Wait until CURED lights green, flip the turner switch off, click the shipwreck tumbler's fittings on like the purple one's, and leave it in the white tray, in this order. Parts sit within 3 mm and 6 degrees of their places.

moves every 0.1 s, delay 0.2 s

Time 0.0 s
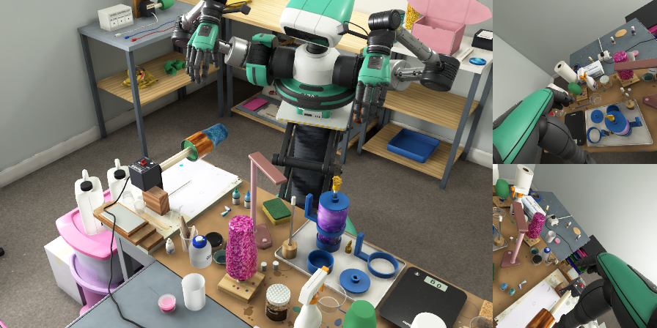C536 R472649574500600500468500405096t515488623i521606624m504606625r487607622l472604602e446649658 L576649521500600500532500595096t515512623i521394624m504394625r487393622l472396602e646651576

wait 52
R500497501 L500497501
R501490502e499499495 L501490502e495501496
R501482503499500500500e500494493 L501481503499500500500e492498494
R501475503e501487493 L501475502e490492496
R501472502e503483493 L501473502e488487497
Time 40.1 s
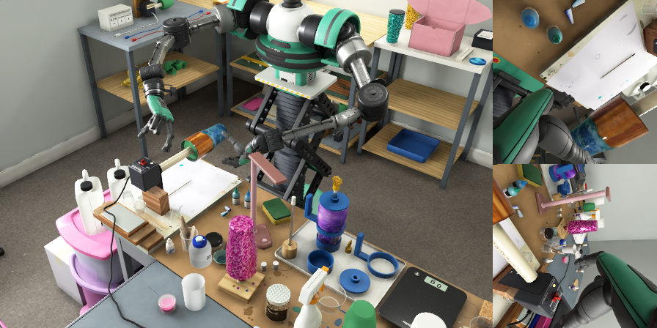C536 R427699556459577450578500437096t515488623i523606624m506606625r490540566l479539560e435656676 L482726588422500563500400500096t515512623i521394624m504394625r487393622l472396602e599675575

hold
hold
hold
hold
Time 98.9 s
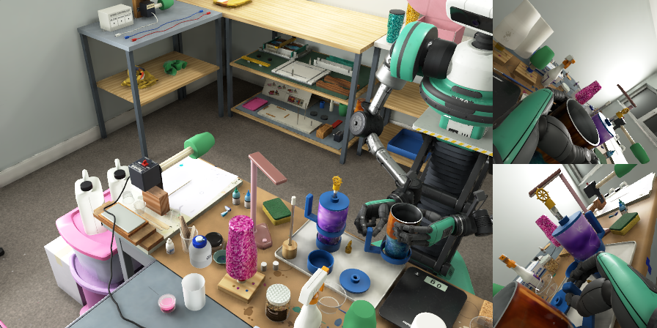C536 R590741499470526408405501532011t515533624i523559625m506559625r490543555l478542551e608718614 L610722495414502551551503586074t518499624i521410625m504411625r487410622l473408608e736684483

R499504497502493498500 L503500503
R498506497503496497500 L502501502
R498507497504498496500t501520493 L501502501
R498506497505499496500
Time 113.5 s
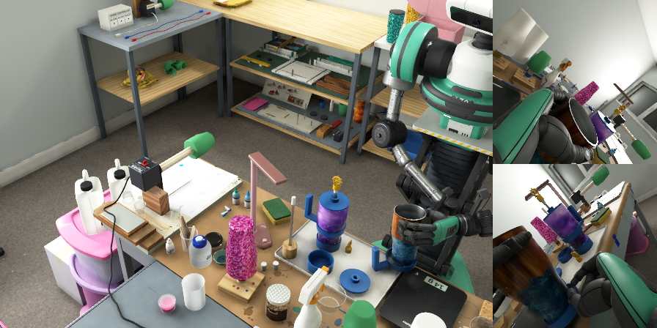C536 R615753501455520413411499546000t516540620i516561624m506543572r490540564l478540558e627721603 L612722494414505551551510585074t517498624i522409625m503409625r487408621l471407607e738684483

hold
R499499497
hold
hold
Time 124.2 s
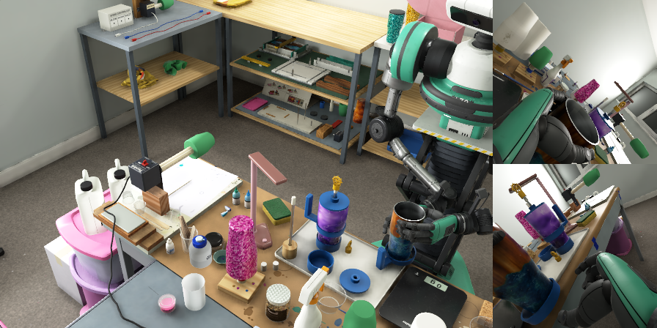C536 R619760515455532417412500547048t515504624i515589625m506544575r491540566l479540559e627722614 L612724498414504551551507586073t519499624i520410625m504411625r488410621l474408608e738685484

R506503496500505500500 L498499508
R505502496500504500500 L499499507
R504501498500503499500 L499499505
R503501499
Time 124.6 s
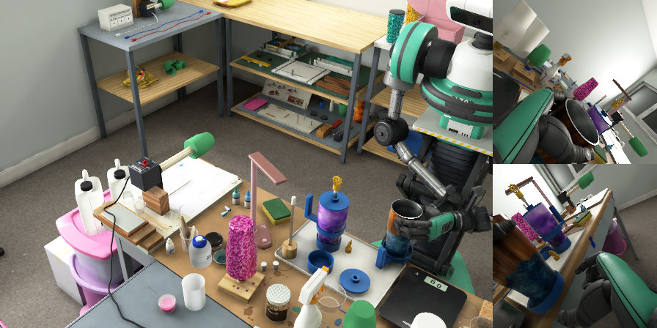C536 R621761513450532420415500553048t515504624i515590625m506544575r491540566l479540559e630722608 L612724501414504551551507586073t518499624i520410625m504411625r488410621l474408608e737686485

R502501499500501500500e498499494
L501499499
L501499498
L501499498
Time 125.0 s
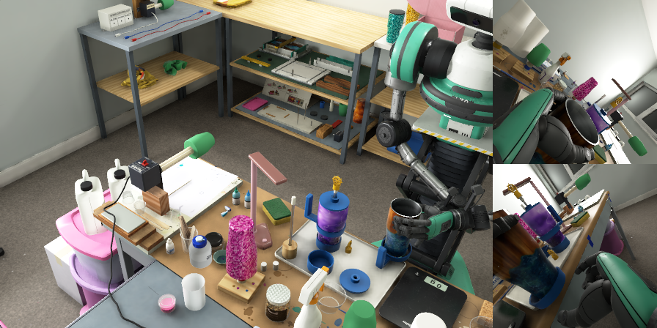C536 R622761513448532421416500555048t515504624i515590625m506544575r491540566l479540559e632722606 L611724502414504551551507586073t518499624i520410625m504411625r488410621l474408608e737687485

L501499498
Lt494436481i501539494m502521496l496506502
hold
hold
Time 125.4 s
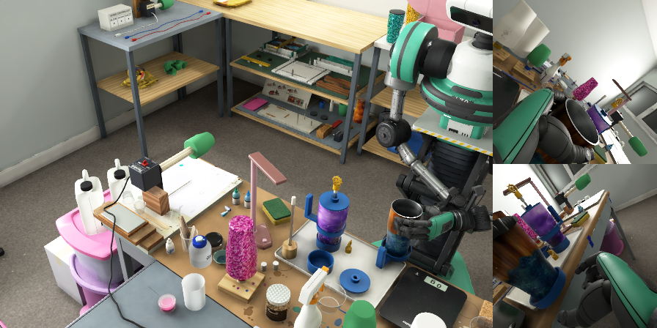C536 R622761513448532421416500555048t515504624i515590625m506544575r491540566l479540559e632722605 L612724501414504551551507586073t518499624i520410625m504411625r488410621l473408608e737686485

R498500499499500500500
R497501496498500501500
R495502493497500502500
R494502492497500502500
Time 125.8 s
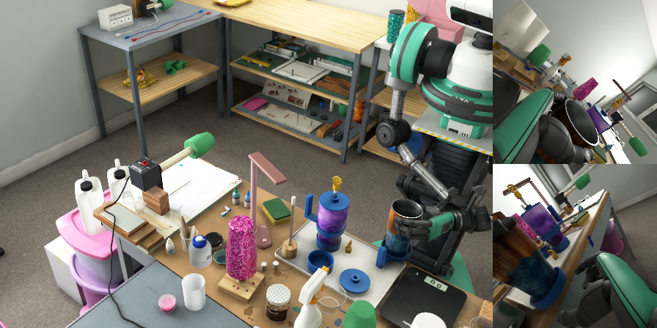C536 R622762512448532421416501555048t515504624i515590625m506544575r491540566l479540559e632722605 L612724501414504551551507586073t517499624i520411625m504411625r488410621l473407608e737686485

R492501491496500503500
R492501490496500503500
R493502490496500502500e497497487
R494501491497500502500e495497487
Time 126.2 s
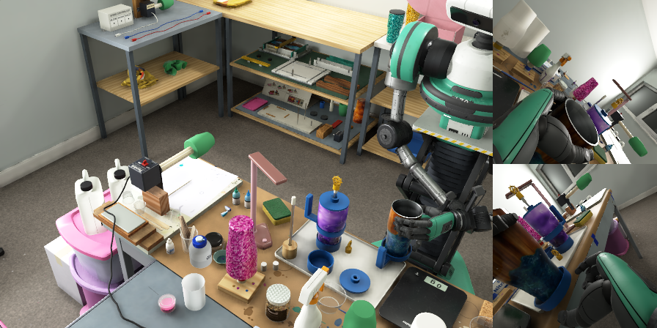C536 R619762509447525419416500555048t515504624i515590625m506544575r491540566l479540559e632721602 L612724501414504551551507586073t517499624i521410625m504411625r488410621l473407608e737686485

R495501493497500502500e495497488
R495501493497500502500e496497489 Lt497436482i501538494r500510500l496507502
R496500493497500502500e497497489
R496500494e497497490
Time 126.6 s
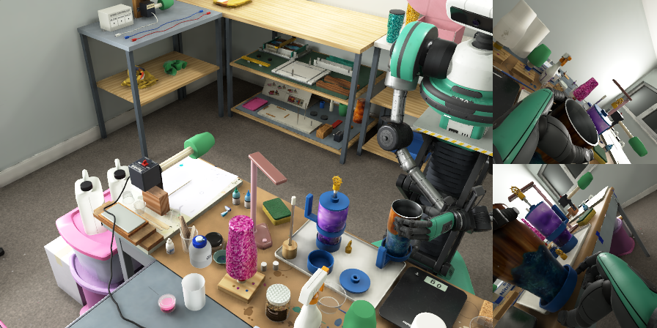C536 R617763505446520418416500555048t515504624i515590625m506544575r491540566l479540559e630720597 L612724501414504551551507586073t517499624i521410625m504411625r488410621l473407608e737686485

R497500496499500501500e497497492
R498500497499500501500e497498494
Re498499496
hold
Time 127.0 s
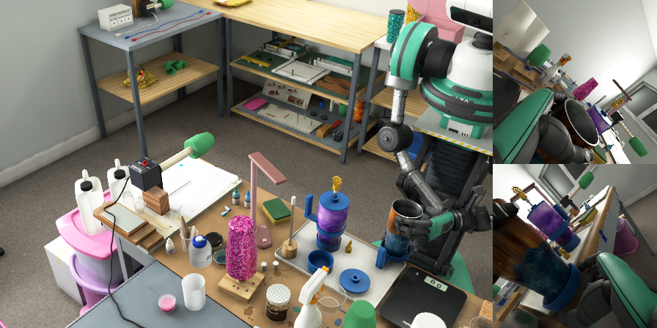C536 R615763503446516418417500555048t515504624i515590625m506544575r491540566l479540559e629719593 L612724501414504551551507586073t517499624i522411625m504411625r488410622l472407608e737686485

L500499500
hold
Lt498436482
R500499500499500500500
R499497500e496499498
R499494500499500501500e493498497
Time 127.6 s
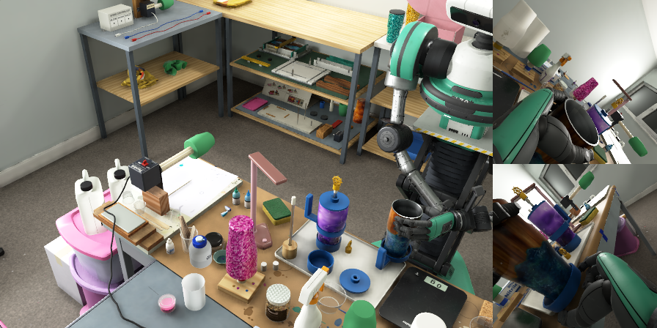C536 R615763502446516417416500555048t515504624i515590625m506544575r491540566l479540559e629719591 L612724501414504551551507586073t517499624i522411625m504411625r488410622l472407608e737686485

R499492499498500502500e492498497
R499490499497500502500e494499498
R500488500497500502500 Lt499436482r499510500
R500486500497500503500
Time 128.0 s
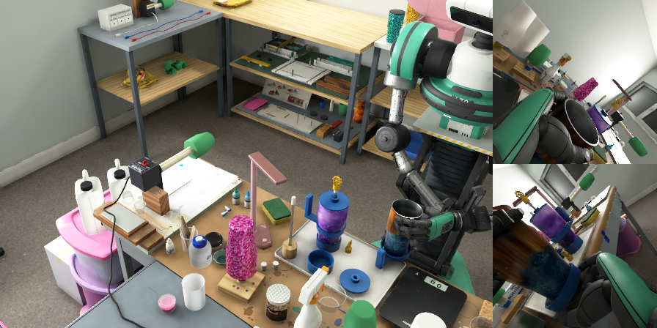C536 R614760502445512417416500555048t515504624i515590625m506544575r491540566l479540559e626718590 L612724501414504551551507586073t517499624i522411625m504411625r488410622l472407608e737687485

R500487501497500503500
R499487501496500503500i501500500
R500487501496500503500
R500487500497500503500i501500501
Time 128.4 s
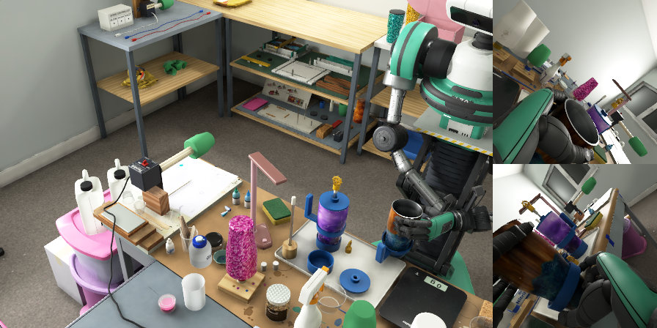C536 R614755502445507417416499555048t515504624i514590625m506544575r491540566l479540559e625718591 L612724501414504551551507586073t517499624i522411625m504411625r487410622l472408608e737686485

R500489500497500503500
R500491500
R500493500498500501500t501502500
Rt501511500i500490500m500500498r500500499l500500499
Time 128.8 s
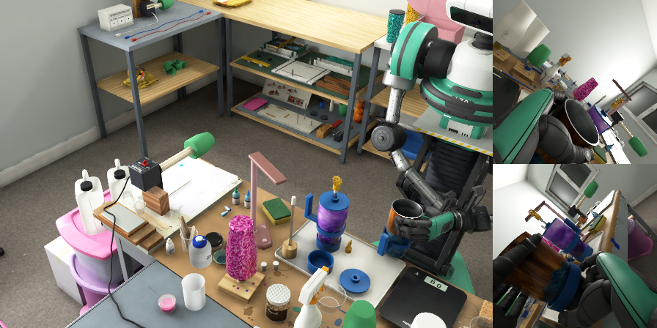C536 R614749502445501416416499555049t514503624i515590626m506543574r491540566l479540559e623718592 L612724501414504551551507586073t518499624i522411625m504411625r487410622l472408608e737686485

R500497500t502522499i501479499m500500497r500500497l500500497
Rt503531497i502471497m500500497 Lt499436482i499538494r500509499l498506502
Rt504523499i502479499m500500497r500500497
Rt504514499i502485499m500500497r500500497l501501498
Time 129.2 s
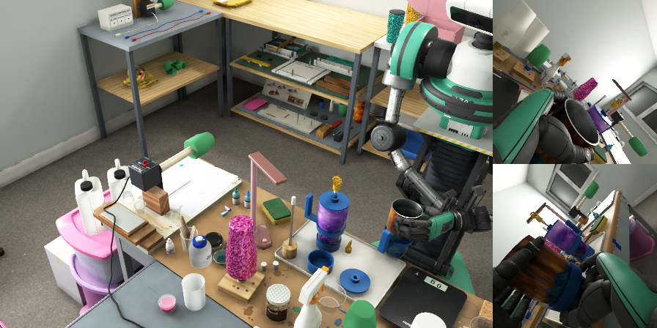C536 R614748502445500417417499555041t512508624i514586626m506544572r491540564l479540557e623718592 L612724501414504551551507586073t518499624i522411625m504411625r487410622l472408608e737686485

R501498500t504504500i501495500m500500497l501501498
R500496500t503499500i501501500m500500497r499500497l500501498
R500493500r499501499
R500492500m500500501r499501501l500499501
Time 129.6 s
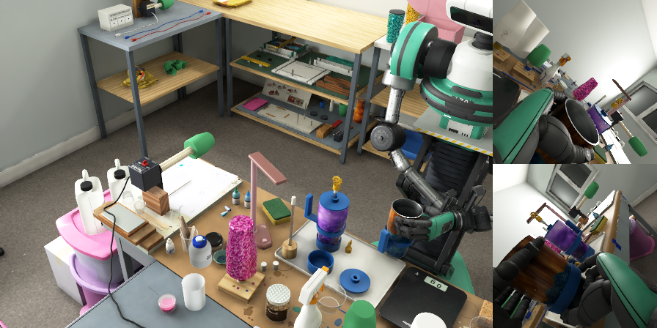C536 R614748502445500416416499555042t513508624i514587626m506544569r491540561l479540555e623718592 L612724501414504551551507586073t518499624i521411625m504411625r487410622l473408608e737686485

R500492501m500500503r500500503l500499502
R501490501i501498500m500500504r500500503l500499503
R501489500
R501488499t503501500r500500502e501502504
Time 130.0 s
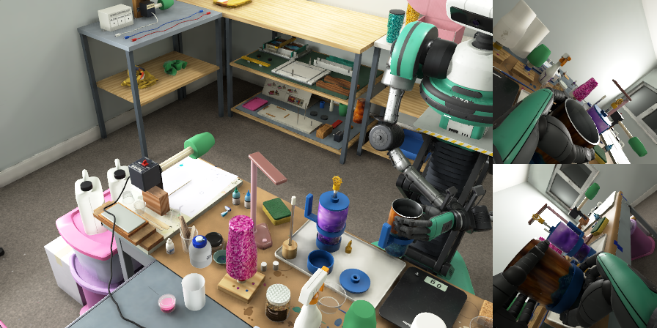C536 R614746503445500416416499555044t512507624i513589625m506544570r490540562l478540556e622718593 L612723501414504551551507586073t519499624i521411625m504411625r487410621l473409609e737686485

R501488499e503502506 Lr500510500l498504501
R501487500e502502505
R501485499e500500503
R501485498 Lt498434480i498536494m499520496l499502501
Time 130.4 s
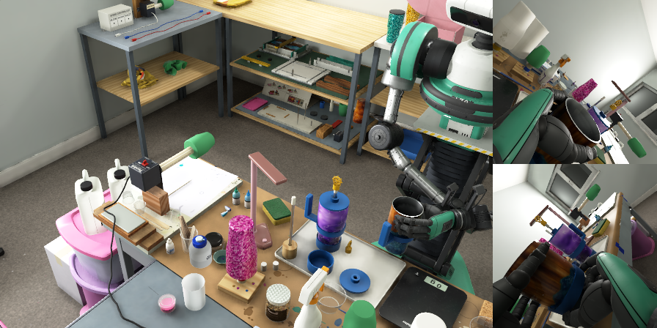C536 R615743503445501417417499555044t508508624i512590625m506544571r490540564l478540557e622719595 L612722500414503551551507586073t523499624i522410625m505411625r487411622l473410609e737686484

R501485497
R500486498
R499487497
R499488496 Lt492437481r501509499
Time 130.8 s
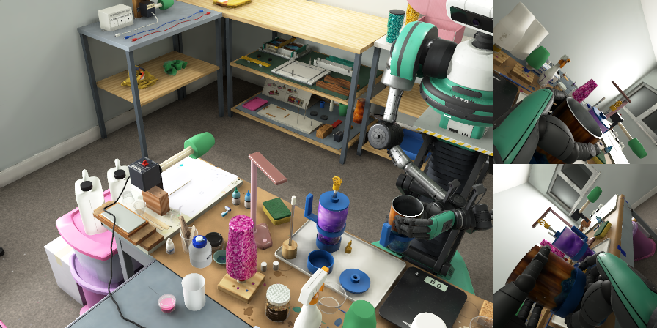C536 R615740503445501417417499555047t504506623i514593625m506543570r490540564l478540557e622719596 L611722500414504551551507586072t530496624i521409625m504411625r487413622l473412610e737686484

R499488496499500500500
R498490496
hold
hold
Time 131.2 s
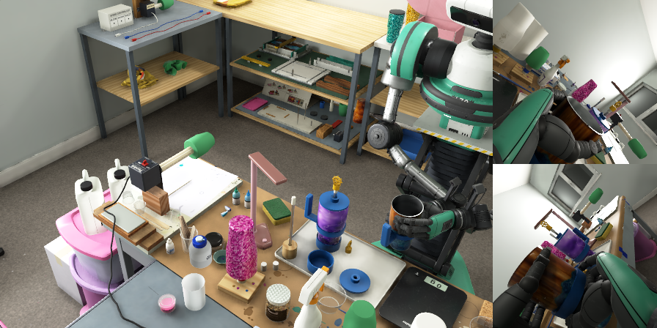C536 R615738504445501417417498555049t502504622i514593625m506543570r490540564l478540557e622719596 L611721500414504551551507586071t534495623i521407625m503412625r487414621l473412610e737686484

R498494496498500499500t513508502i502489501
R498497496498500498500t513513502i502484501m500501500r500501498l501500499
R498500496498500497500t513518501i502480500m500501498r500500497l501501498
R498502497497500496500t513518501i502480500m500500497
R498505497496500495500m500500497r500500497l501501498
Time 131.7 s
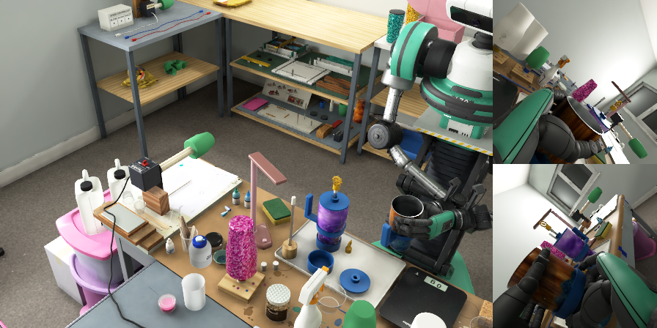C536 R615739503445500417417499555048t502505623i514592625m507543569r490541563l479540557e622719596 L611722500414504551551508586071t533495624i520408625m503411625r487413621l472412610e737686484

R498507498497500495500m500500497r500500497l500500498
R498509498498500495500 Lt494437481l500502501
R499510499498500496500i500482500m500500497r500501497l500500498
R499510499498500496500
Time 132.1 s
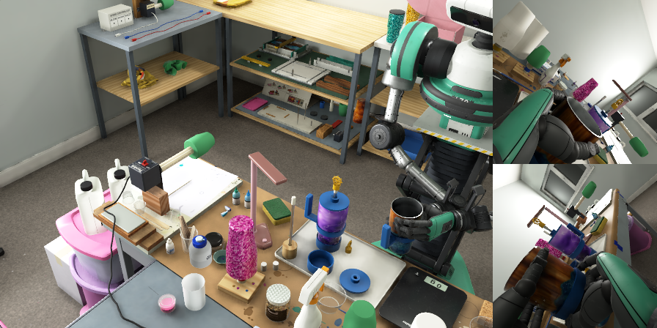C536 R615741503445499417417506555048t503504623i516590625m507544566r490541560l479541554e623719597 L611723500414505551551507586071t529496624i520408625m503411625r487412621l472410609e737686484

R499510499t508519500m500501498l500501498
R499510500499500497500e500500497 Lt499437480i500538495m502520497r501510500l500504501
R498511500t503519500r500501499
R498509500500500498500t500516499 Lt501437480
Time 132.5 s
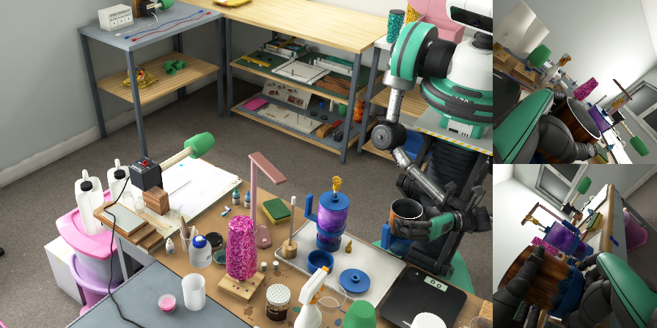C536 R615745503445499417417510555048t509504624i516589625m507544563r490541557l478541552e625720596 L612724501414505551551507586072t526496624i520408625m503411625r487412621l472410609e737686485

R499508501500500498500
R499506501r499501499l500500499 Lt504437479m501521496r501510500l500504501
Rt498517499i500488499
hold
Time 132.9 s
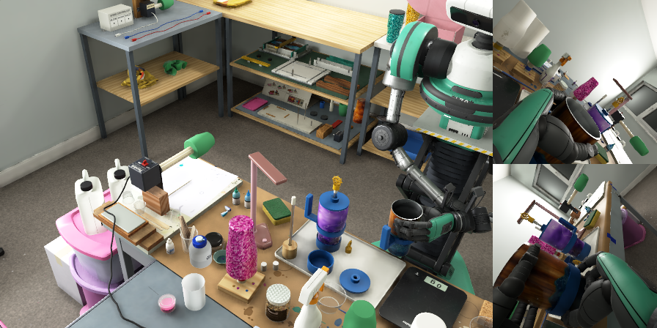C536 R615747503445499417417512555043t511507624i516585626m507545563r490542556l478542551e625720595 L612725501414504551551508586072t526496624i520408625m503410625r486411621l471411609e737687485

Rt497516499i501488500 Lt505437479
hold
R498503501
R499501501t499514499i500490499
